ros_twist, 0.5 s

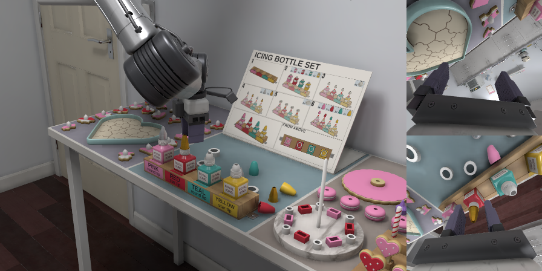R 272 -134 138, 0 0 -100, 40 -92 0, 40. L 113 180 140, -50 -59 -64, 19 -79 59, 94. Base. Camera 363 -1196 570, -6 92 -38, 100 6 0

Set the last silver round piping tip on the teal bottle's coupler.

right_twist: {linear: {x: 0.197, y: 0.038, z: -0.129}, angular: {x: 0.00, y: 0.00, z: 0.00}}
right_gripper: {position: 0.040}
left_twist: {linear: {x: 0.000, y: 0.000, z: 0.000}, angular: {x: 0.00, y: 0.00, z: 0.00}}
left_gripper: {position: 0.094}
cmd_vel: {linear: {x: 0.000, y: 0.000}, angular: {z: 0.000}}
